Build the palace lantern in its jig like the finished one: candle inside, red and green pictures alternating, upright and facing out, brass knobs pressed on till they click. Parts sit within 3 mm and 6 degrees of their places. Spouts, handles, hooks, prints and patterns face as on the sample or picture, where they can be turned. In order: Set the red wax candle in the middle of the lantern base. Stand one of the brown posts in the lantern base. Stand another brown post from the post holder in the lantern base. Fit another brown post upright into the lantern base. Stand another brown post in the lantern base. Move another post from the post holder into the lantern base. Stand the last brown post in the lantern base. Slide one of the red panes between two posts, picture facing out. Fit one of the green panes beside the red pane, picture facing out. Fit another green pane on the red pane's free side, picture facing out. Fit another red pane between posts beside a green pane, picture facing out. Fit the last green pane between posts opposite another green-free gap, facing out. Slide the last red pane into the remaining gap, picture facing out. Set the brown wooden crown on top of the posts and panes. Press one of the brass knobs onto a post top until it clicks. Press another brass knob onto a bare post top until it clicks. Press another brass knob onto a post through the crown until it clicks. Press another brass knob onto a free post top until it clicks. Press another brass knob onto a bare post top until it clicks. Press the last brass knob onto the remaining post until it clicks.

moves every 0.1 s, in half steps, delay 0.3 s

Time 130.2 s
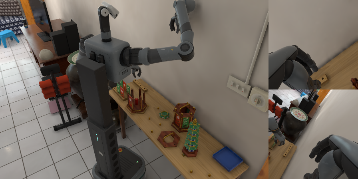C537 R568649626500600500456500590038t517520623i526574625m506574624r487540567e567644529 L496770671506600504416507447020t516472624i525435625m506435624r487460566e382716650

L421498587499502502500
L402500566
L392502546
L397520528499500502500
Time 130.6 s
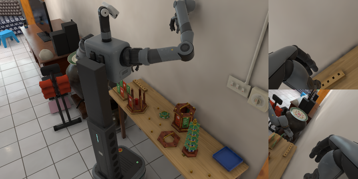C537 R568649626500600500456500590038t517520623i526574625m506574624r487540567e567644529 L489770695506600504415507447020t516472624i525435625m506435624r487460566e379706660

L410538521
L434558514
L455570508
L474572504
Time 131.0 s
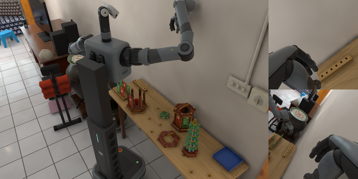C537 R568649626500600500456500590038t517520623i526574625m506574624r487540567e567644529 L467771707505600503415505448020t516472624i525435625m506435624r487460566e366693660

L485568504
L490562502
L494560499
L498558499
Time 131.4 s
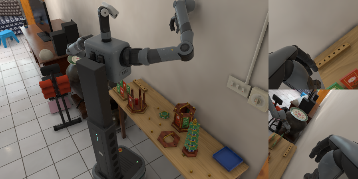C537 R568649626500600500456500590038t517520623i526574625m506574624r487540567e567644529 L456785709504600503415505448020t516472624i525435625m506435624r487460566e365696657

L501554498
L500542500
L500528500
L500516500
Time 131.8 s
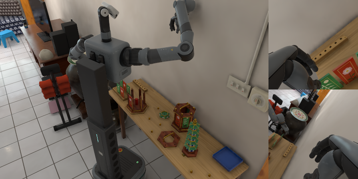C537 R568649626500600500456500590038t517520623i526574625m506574624r487540567e567644529 L455798709504600503415505448020t516472624i525435625m506435624r487460566e369703654

hold
hold
hold
Lt500494500i499507500m500504501
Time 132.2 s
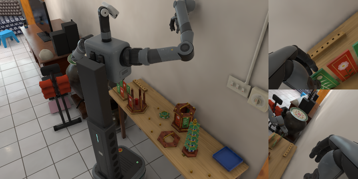C537 R568649626500600500456500590038t517520623i526574625m506574624r487540567e567644529 L455805709504600503415505448020t516472624i525435625m506435624r487460566e373708653

hold
Lt500494500i499507499m500505500
Lt500494499i499507499m500506499
Lt500495500i499506500m500506500
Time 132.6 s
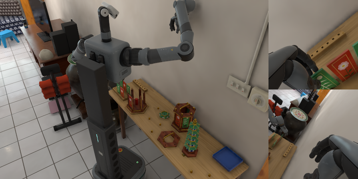C537 R568649626500600500456500590038t517520623i526574625m506574624r487540567e567644529 L455805709504600503415505448015t516469624i525438625m506436625r487460566e373708653

Lt500495500i500505500m500505500
Lt500501500i500500499m500505500
Lt501497499i500504499m500501499
Lt502490497i499507498m500503498r500500498
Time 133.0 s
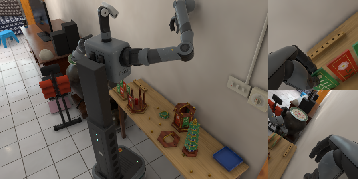C537 R568649626500600500456500590038t517520623i526574625m506574624r487540567e567644529 L455805709504600503415505448003t516463624i524445625m506443625r487460566e373708653

Lt502484494i499509497m500505497r500500497
Lt502483494i499509496m500506497
Li499510496m500506497r500500497
Lr500500497
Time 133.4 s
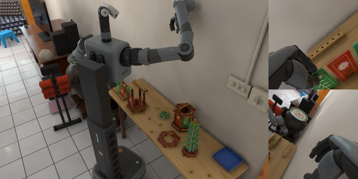C537 R568649626500600500456500590038t517520623i526574625m506574624r487540567e567644529 L455805709504600503415505448000t517463624i524446625m506446624r487460565e373708653

Lr500500497
Lr500500497
L500490500
L500472500r500499497
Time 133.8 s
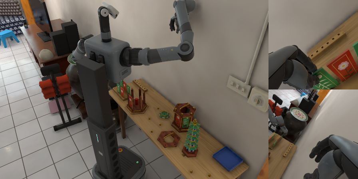C537 R568649626500600500456500590038t517520623i526574625m506574624r487540567e567644529 L455805709504600503415505448000t516462623i524446625m506446624r487460562e373708653

L497448501
L500424500
L500408500r500499499
L501404498
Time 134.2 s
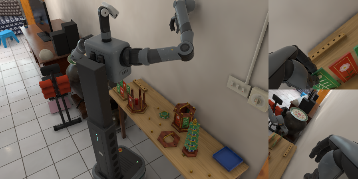C537 R568649626500600500456500590038t517520623i526574625m506574624r487540567e567644529 L455801709504600503415505448000t516462623i524447625m506446624r487459558e371706653

L503404493498504499500
L506406481498508499500
L512412464498516499500
L522422442498528499500
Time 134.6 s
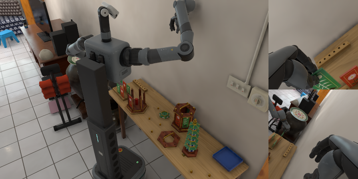C537 R568649626500600500456500590038t517520623i526574625m506574624r487540567e567644529 L455782709504600503415505448000t516462623i524447625m506446624r487458557e364695656

L528438423498536499500
L533454407498542499500
L537470398499548497500
L540484393499550497500
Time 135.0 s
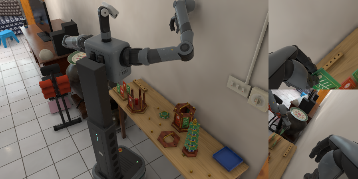C537 R568649626500600500456500590038t517520623i526574625m506574624r487540567e567644529 L458764699505600502408505462000t516462623i524447625m506446624r487458557e359678661

L540494391499550497500
L540498393499550497500
L537500398500548496500
L535502402500546496500
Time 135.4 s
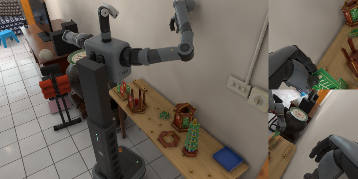C537 R568649626500600500456500590038t517520623i526574625m506574624r487540567e567644529 L466758677506600500400506496000t516462623i524447625m506446624r487458557e361669665

L533504407499542497500e536528523
L529506416499538497500e537532519
L523510434499530497500e531530514
L514512458501520498500
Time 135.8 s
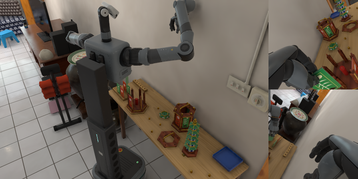C537 R568649626500600500456500590038t517520623i526574625m506574624r487540567e567644529 L474759655508600498405509531000t516462623i524447625m506446624r487458557e366673669

L507510479501510498500
L501506492
hold
hold
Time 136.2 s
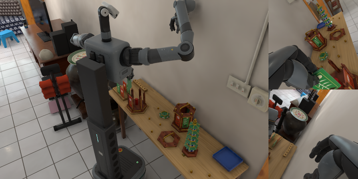C537 R568649626500600500456500590038t517520623i526574625m506574624r487540567e567644529 L478760643509600497413509548000t516462623i524447625m506446624r487458557e373680672

hold
hold
L502506501498498499500
L499514502498496499500
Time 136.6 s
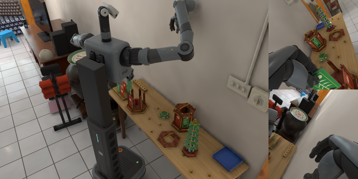C537 R568649626500600500456500590038t517520623i526574625m506574624r487540567e567644529 L479761642509599496413510549000t516462623i524447625m506446624r487458557e374681672

L499522502497496501500
L498526504497494501500
L501526503
L500524500
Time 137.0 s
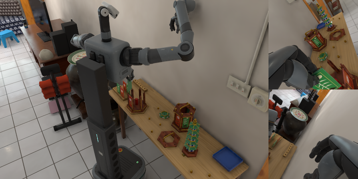C537 R568649626500600500456500590038t517520623i526574625m506574624r487540567e567644529 L479763643510599496413511547000t516462623i524447625m506446624r487458557e373682672

L501518498
L500512500
hold
hold
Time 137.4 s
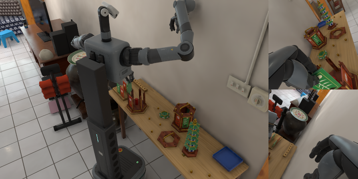C537 R568649626500600500456500590038t517520623i526574625m506574624r487540567e567644529 L479768643509599495411511545000t516462623i524447625m506446624r487458557e374685671

hold
L498512499
L498528499m500505498r500499500
L501546498
L503560499
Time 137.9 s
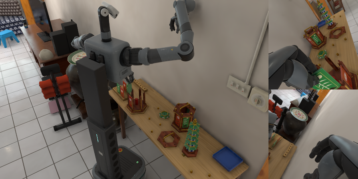C537 R568649626500600500456500590038t517520623i526574625m506574624r487540567e567644529 L479770643509599495411511545000t516462623i524447625m506446624r487458557e374686671

L500568500
L498568499
L499562497
L499558497
